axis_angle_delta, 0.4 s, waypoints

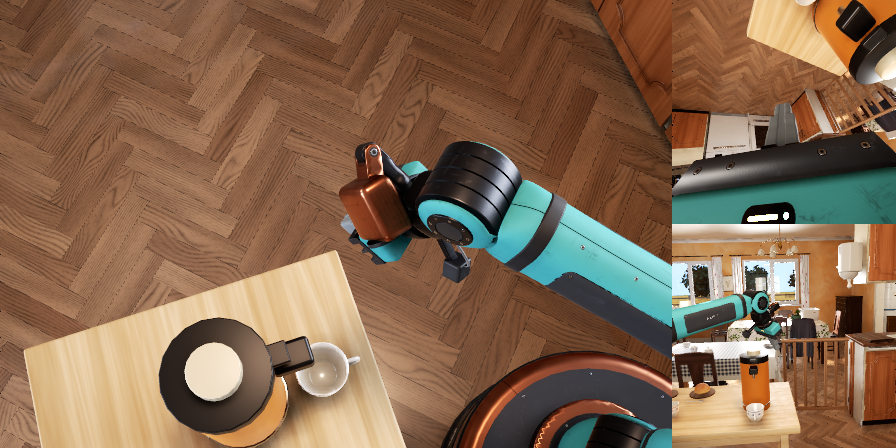R 456 380 1167, 34 41 -85, -65 75 10, 0. Camera 150 496 2037, 34 -10 -94, -32 -95 -1

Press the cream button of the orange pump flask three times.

position: -6.3 10.8 0.3; rotation: 0.39 -0.53 0.76 16.1
